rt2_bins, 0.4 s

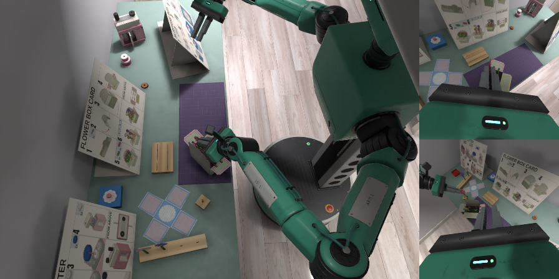R 565 -230 1250, 55 56 -62, 72 -70 0, 13. L 593 76 1067, 53 -54 -66, -71 -71 1, 3. Base. Camera 612 540 1989, -4 -45 -89, -99 14 -2

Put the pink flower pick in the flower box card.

0 128 127 128 128 128 128 224 111 83 81 125 129 90 254 128 128 128
